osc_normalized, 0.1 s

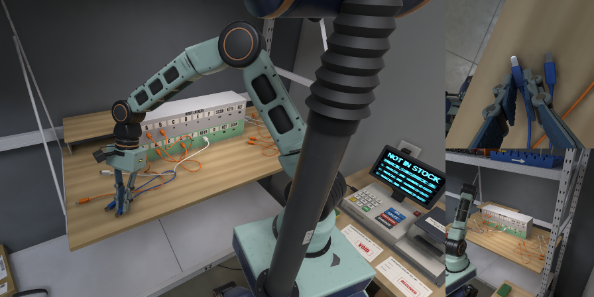R 298 442 24, -27 22 -94, 64 76 0, 12. Camera -280 349 583, 78 -29 -56, -33 -94 4

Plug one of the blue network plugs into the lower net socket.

[0.015, 0.006, 0.044, 0.002, -0.001, -0.007, 1.00]
